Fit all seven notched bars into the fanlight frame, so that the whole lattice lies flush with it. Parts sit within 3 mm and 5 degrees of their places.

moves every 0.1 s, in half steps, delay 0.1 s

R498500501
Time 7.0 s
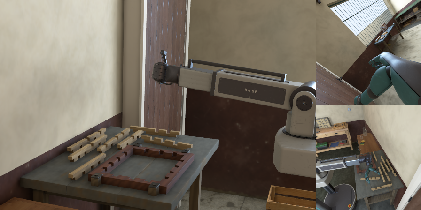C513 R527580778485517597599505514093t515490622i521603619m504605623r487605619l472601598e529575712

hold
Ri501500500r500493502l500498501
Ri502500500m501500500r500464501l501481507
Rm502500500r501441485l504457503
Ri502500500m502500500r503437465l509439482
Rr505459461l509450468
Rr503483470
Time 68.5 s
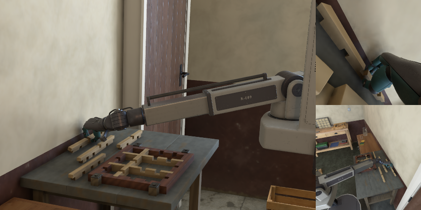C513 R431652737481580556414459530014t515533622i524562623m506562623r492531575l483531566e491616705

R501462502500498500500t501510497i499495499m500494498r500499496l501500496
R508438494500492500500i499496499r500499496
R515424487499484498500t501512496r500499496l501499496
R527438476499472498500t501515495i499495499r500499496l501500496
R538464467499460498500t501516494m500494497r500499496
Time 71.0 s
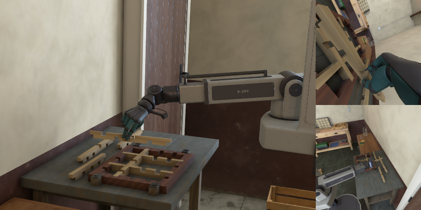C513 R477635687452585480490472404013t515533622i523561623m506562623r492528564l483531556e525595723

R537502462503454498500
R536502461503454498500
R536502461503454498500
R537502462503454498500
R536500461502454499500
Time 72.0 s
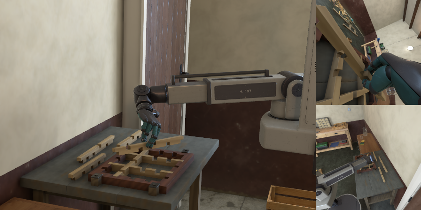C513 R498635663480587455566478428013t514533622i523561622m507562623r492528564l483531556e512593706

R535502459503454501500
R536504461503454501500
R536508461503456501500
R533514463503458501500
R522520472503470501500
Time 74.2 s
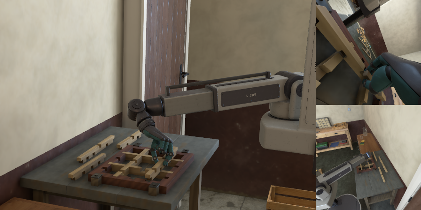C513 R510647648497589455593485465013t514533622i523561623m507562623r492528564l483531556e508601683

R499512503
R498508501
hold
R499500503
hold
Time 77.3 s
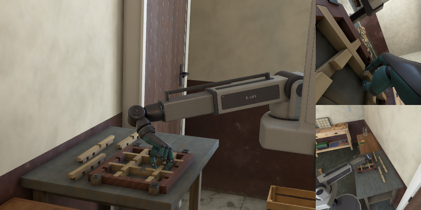C513 R510653648497590456593486465024t513528621i524566623m506568623r492529565l483531556e508605683

R499452506500504500500t501500500r499502509l500501510
R496432515502514499500r499502507l500500506
R491430526506524498500t501497501i500503500m500503501r499501504l500500506
R488452535509534496500r500501503l500500505
R485474542511542495500r500501503
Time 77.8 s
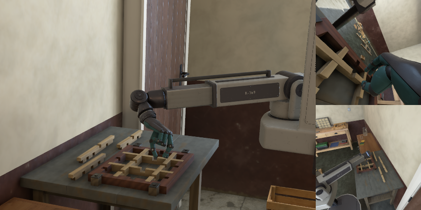C513 R508638652492591460587487453027t515526622i524569623m506568623r491530574l483531565e510593687

R484488543510544493500t500499500
R484494543508544494500r500501502l500501502
R482496541508542494500
R482498544510542493500l500501502
R484500543509542492500
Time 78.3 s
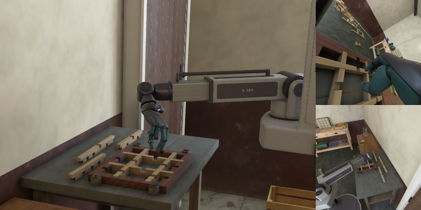C513 R503636665484596475557488418030t515525622i524570623m506570623r492531578l482532569e517588701

R482500544509542492500
R481498542506544491500
R482498541506544491500
R484498543505542489500
R482500544505542489500
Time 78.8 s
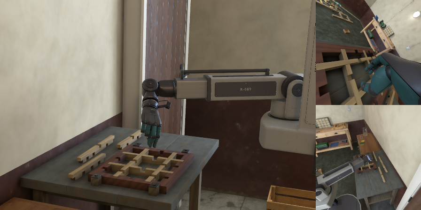C513 R499636675485598487522490403030t515525622i524570623m506570623r492532579l482532570e521587709

R480500545505542489500
R479500544502542489500
R480500545501544487500
R482500544499542488500
R482498544500542490500
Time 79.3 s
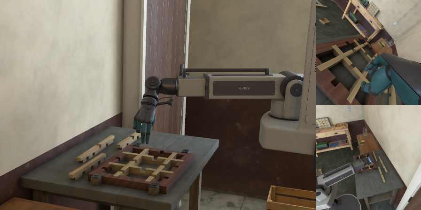C513 R494636687493600494481492402030t515525622i524570623m506570623r492532579l482532570e524586718

R480498545499544488500
R480500545498542489500
R480500545498542489500
R483500546496542491500
R481500547493542490500
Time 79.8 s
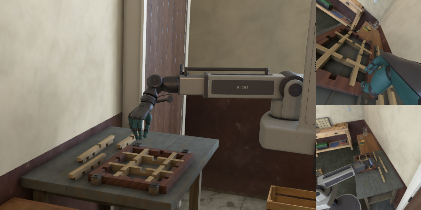C513 R489636700502600492439495421030t515525622i524570623m506570623r492532579l482532570e527586727

R481500547493542490500
R481500547494542492500
R481500547494542492500
R481500547492542491500
R483500546490542492500
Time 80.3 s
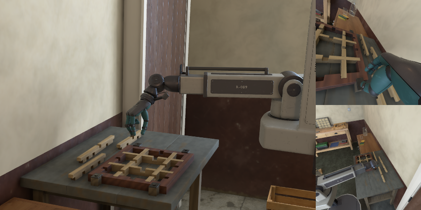C513 R484636711506599484415497448030t515525622i524570623m506570623r492532579l482532570e528586733

R483500546491542494500
R482500549489542495500
R482500549489544495500
R483500546491544497500
R483500546489542498500
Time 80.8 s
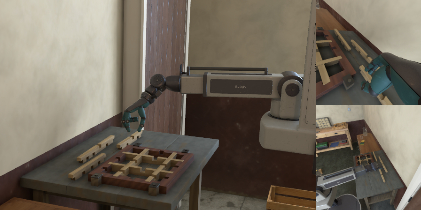C513 R480636723502596472401499487030t515525622i524570623m506570623r492532579l482532570e530587740

R484502547487542499500
R484508547490542500500
R485514545491542501500
R487522538491534501500
R491530526494524502500
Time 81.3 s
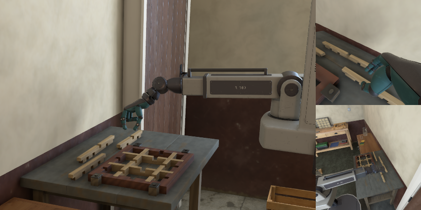C513 R475638735490592463403500526030t515525622i524570623m506570623r492532579l482532570e532590744

R495526513498514501500
R499512506
R499502503500500500500
R499500503
hold
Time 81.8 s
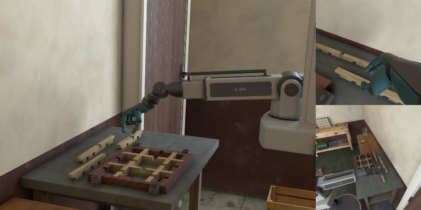C513 R474642738486591462406500534030t515525622i524570623m506570623r492532579l482532570e532595745

hold
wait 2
R501508502
R502518503
R503532505
R501540504t500502500i500496500m500497500
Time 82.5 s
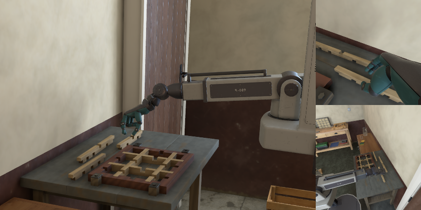C513 R474645738486592462406500534030t515525622i524570623m506570623r492532579l482532570e533596745

R499538503t500505500i500493500m500494500
R499526503t500505500i500493500m500494500
R501514502t500505500i500493499m500494500
R501506502t500505500i500494499m500494500
R499504503t500505500i500495499m500494500
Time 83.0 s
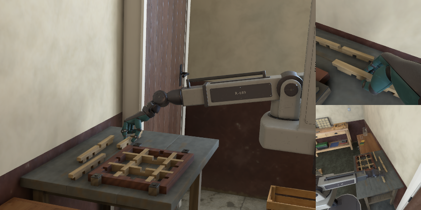C513 R475652738486592462406500534017t515530622i524562623m506563623r492532579l482532570e533603745

Rt500500499i500501500
Rt501507498i499499500m500497498r500499498
Rt501513495i499496499m499494496r500499496l501500497
Rt502519493i499493498m499492495l501499496
Rt501517494m499491496r500499496l502499496
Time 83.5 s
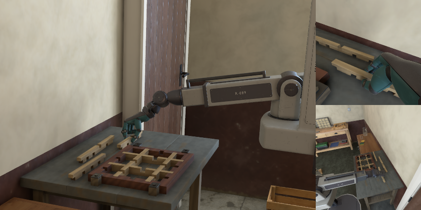C513 R475652738486592462406500534014t515532622i523561623m506561623r492531577l482532569e533603745

R500498500i499492498r500499496l501499496
R500482500r500499496l501499496
R500462500500502500500r500499496l501499496
R501438487500506500500r500499496l501500496
R503428469500514500500r500499496l501500497
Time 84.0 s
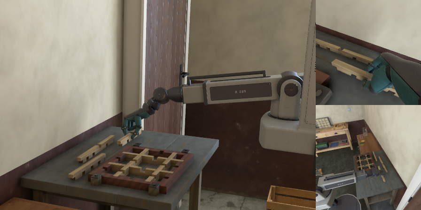C513 R475645737485592463407500536013t515533622i524561622m506561623r492529571l484530562e533597743

R506446442500524500500
R509474421500534500500r500499496l500500498
R509492411500538500500
R510498408500538500500r500500496
R510500408500538500500r500500496l500501499
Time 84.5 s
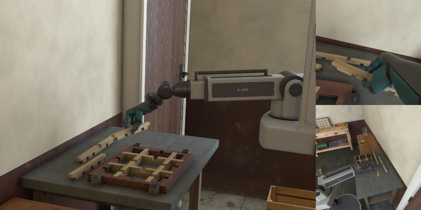C513 R476637719476592469420500560013t515533622i524561622m506561623r492528567l484530558e537590723

R508500409500538500500
R508500409499538498500
R508500409499538498500
R508500409499538498500
R508500409499538498500
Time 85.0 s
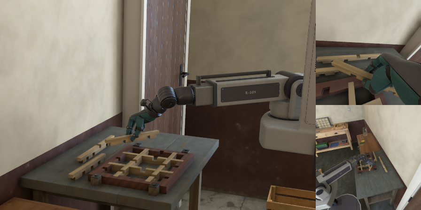C513 R479637693467592480446499584013t515533622i524561622m506561623r492528565l483531557e538590692

R508500409499538498500
R508502409499538498500
R506502411499538498500
R506502411498538497500
R507502408498538497500
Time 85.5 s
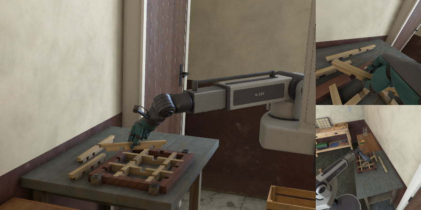C513 R481637666461592494484499599013t515533622i524561622m506561623r492528565l483531557e530590654

R506502411499538496500
R506500411499538496500
R505502409498538497500
R505506412498538497500
R504514417498536497500
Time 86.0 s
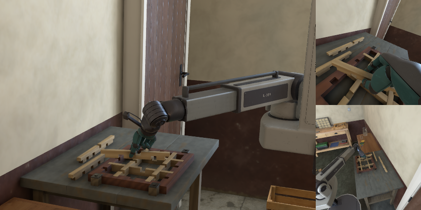C513 R483637641462592509520499598013t515533622i524561622m506561623r492528565l483531557e520591624

R502522443499524498500
R500528468499514498500
R499520488
hold
hold
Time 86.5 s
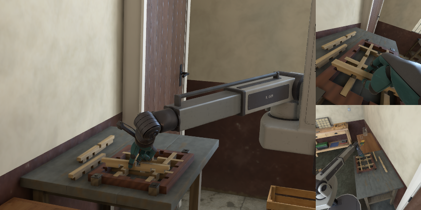C513 R484642632464592513532499595013t515533622i524561622m506561623r492528565l483531557e516595614

hold
hold
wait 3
R498506504501502502500
R496512505503504505500
R497512502
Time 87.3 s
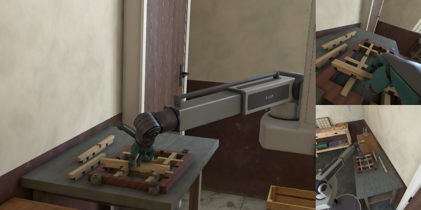C513 R483644632463592515534499594013t515533622i524561622m506561623r492528565l483531557e515597614

R498510501
R499512503
R499516503
R499516503
R498514501
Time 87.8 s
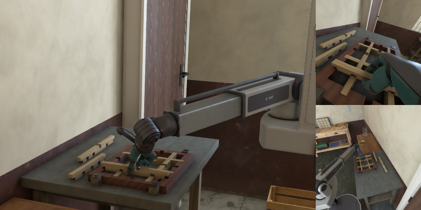C513 R483647632462591515534498594013t515533622i524561622m506561623r492528565l483531557e515600613

R498512501
R499510503
hold
hold
hold
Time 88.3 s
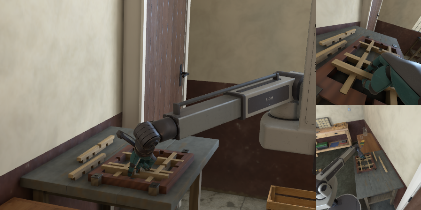C513 R483650632462591515534498594013t515533622i524561622m506561623r492528565l483531557e515602613

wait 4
R498500501
R498504501
R499508503
R499510503
R499510503
R498508501
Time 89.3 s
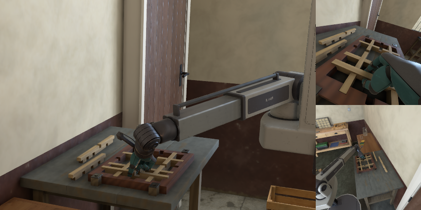C513 R483651632462591515534499594013t515533622i524561622m506561623r492528565l483531557e515603613

R498506501
hold
R499502503
Rt502515495i498491498r500501498
hold
Rt501508498i499496499m500496499r500500499
Rt500501500i501500500m500501500r500499501
R498500501t500500499i501501500
